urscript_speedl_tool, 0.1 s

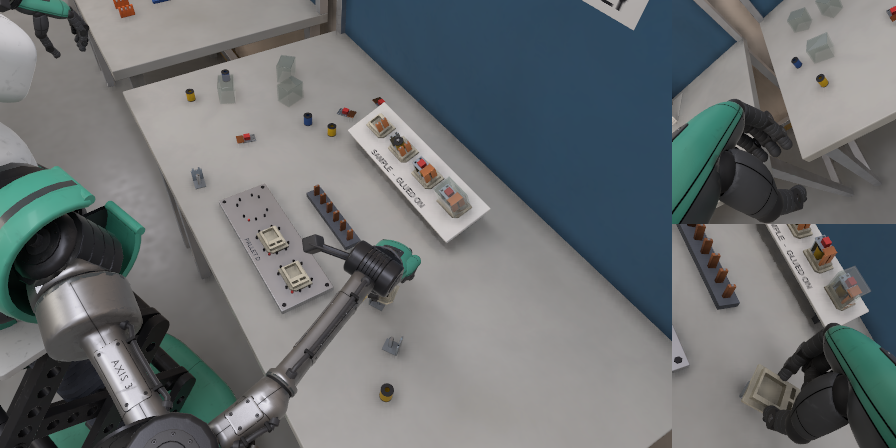R 94 766 493, 0 100 0, 42 0 91, 17, tips 15 23 125, 15 67 126, 7 45 62, -10 43 56, -22 42 51. L -587 662 1043, 1 100 0, -82 1 -57, 39, tips 15 -20 124, 21 -74 125, 4 -74 125, -12 -75 122, -28 -77 109. Base. Camera 846, 2 77 63, 100 -2 0

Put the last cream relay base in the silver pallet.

speedl(in_tool([0.000, 0.000, 0.000, 0.00, 0.00, 0.00]), a=5) # right
rq_move(249) # right
set_thumb([0.000, 0.000, 0.000]) # right
set_index([0.000, 0.000, 0.000]) # right
set_middle([0.000, 0.000, 0.000]) # right
set_ring([0.000, 0.000, 0.000]) # right
set_little([0.000, 0.000, 0.000]) # right
speedl(in_tool([0.000, 0.000, 0.000, 0.00, 0.00, 0.00]), a=5) # left
rq_move(150) # left
set_thumb([0.000, 0.000, 0.000]) # left
set_index([0.000, 0.000, 0.000]) # left
set_middle([0.000, 0.000, 0.000]) # left
set_ring([0.000, 0.000, 0.000]) # left
set_little([0.000, 0.000, 0.000]) # left
set_base([0.006, 0.037, -0.02])
